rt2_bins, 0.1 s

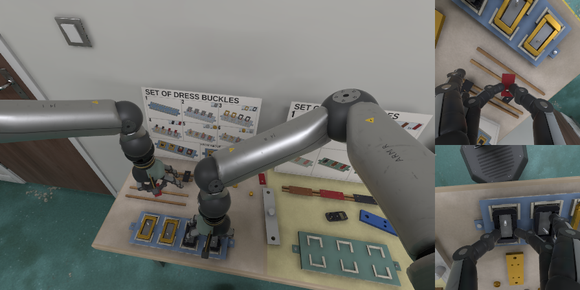R 350 -3 39, 0 2 -100, 20 98 2, 23, tips 0 -21 144, 23 78 145, 0 20 146, -23 79 145. L 498 185 84, 1 0 -100, -34 94 0, 6, tips 0 11 145, 23 -79 145, 0 -13 147, -23 -77 145. Base. Head -3 49. Camera 134 -3 709, 66 -3 -75, -5 -100 0

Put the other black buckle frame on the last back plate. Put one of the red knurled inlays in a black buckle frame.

0 128 128 129 128 128 128 238 128 125 129 128 132 126 128 132 129 128 132 126 128 128 128 128 128 128 255 128 128 128 128 129 128 128 128 129 128 128 128 128 128 128 128 128
